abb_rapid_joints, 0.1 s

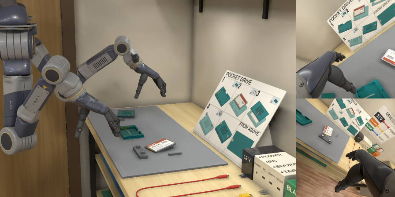R joints 97 6 -45 136 35 -110 -30, 302 -340 159, 0 0 -100, 100 0 0, 96, tips 15 -12 123, 21 106 124, 4 106 125, -13 107 122, -28 104 102. L joints -17 43 -7 82 -9 -90 20, 592 40 172, 0 0 -100, -100 0 0, 96, tips 15 12 123, 21 -106 124, 4 -106 125, -13 -107 122, -28 -104 102. Torso joints 654. Base. Camera 110 -1536 575, 28 93 -25, 96 -29 0
T_ROB_R: MoveAbsJ [96.9,5.8,-44.8,135.9,34.6,-110.4,-30.3], vmax, fine, tool0;
T_ROB_R: g_MoveTo 96.0;
T_ROB_R: Set_thumb [14.9,-12.0,123.1];
T_ROB_R: Set_index [21.1,105.6,124.2];
T_ROB_R: Set_middle [3.9,106.3,125.3];
T_ROB_R: Set_ring [-12.5,106.7,121.6];
T_ROB_R: Set_little [-28.2,104.3,102.2];
T_ROB_L: MoveAbsJ [-17.0,43.4,-6.6,81.7,-9.3,-90.5,20.2], vmax, fine, tool0;
T_ROB_L: g_MoveTo 96.0;
T_ROB_L: Set_thumb [15.0,12.0,123.1];
T_ROB_L: Set_index [21.1,-105.6,124.2];
T_ROB_L: Set_middle [4.0,-106.2,125.3];
T_ROB_L: Set_ring [-12.5,-106.9,121.5];
T_ROB_L: Set_little [-28.1,-104.4,102.2];
Set_torso [654.0];
Set_base [0.0,0.0,0.0];

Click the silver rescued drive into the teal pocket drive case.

T_ROB_R: MoveAbsJ [97.5,7.6,-45.6,136.3,36.0,-111.0,-28.4], vmax, fine, tool0;
T_ROB_L: MoveAbsJ [-16.8,43.9,-6.9,82.0,-9.0,-91.3,20.3], vmax, fine, tool0;
Set_torso [628.6];
Set_base [-0.2,-0.1,0.0];
